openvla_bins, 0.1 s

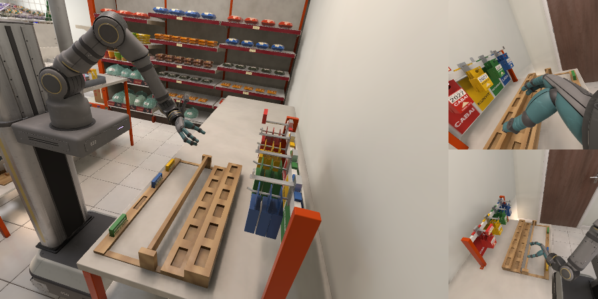R -93 -48 799, 86 51 4, -22 45 -86, 71, tips 13 -3 104, 18 81 106, 3 81 105. Base. Camera 1313, 11 -87 -48

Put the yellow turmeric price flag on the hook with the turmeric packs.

114 136 136 128 128 128 225 128 128 128 128 128 128 128 128 128 128 128 128
